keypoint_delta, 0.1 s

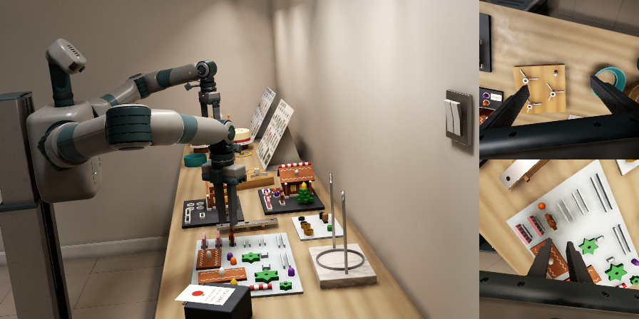R -78 540 1528, 0 100 0, 78 0 -62, 30. L -151 417 2323, 0 100 0, -40 0 92, 128. Base. Camera 643, -2 23 97, 100 8 0

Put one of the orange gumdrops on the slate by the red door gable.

R506515439496501494503501505 L500500500 B500500500
